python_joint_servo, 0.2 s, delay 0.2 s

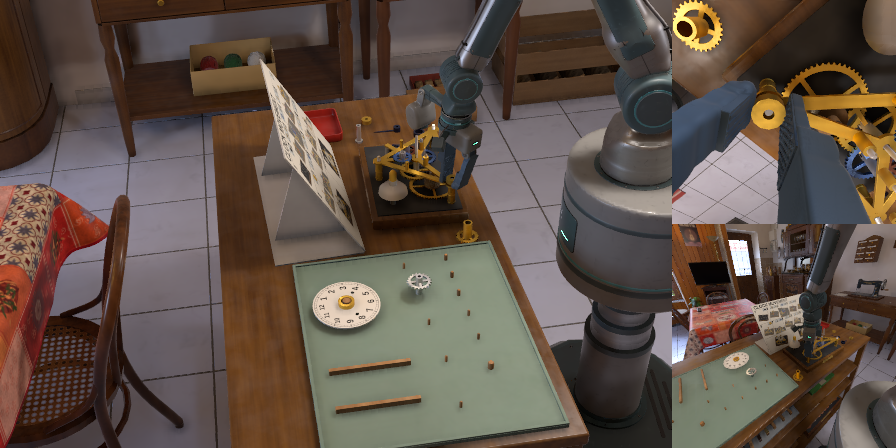R joints 2 22 135 -13 19 147, 419 -35 97, 7 -8 -99, 67 -74 10, 24. Torso joints 165. Base. Camera 555 1607 1242, 5 -79 -61, -100 -3 -5
arm.servo_j([0.043, 0.378, 2.360, -0.220, 0.336, 2.569])
arm.gripper.move(0.024)
torso.move(0.165)
base.move(0.000, 0.000, 0.000)

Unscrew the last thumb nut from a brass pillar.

arm.servo_j([0.057, 0.369, 2.378, -0.091, 0.291, 1.897])
arm.gripper.move(0.000)
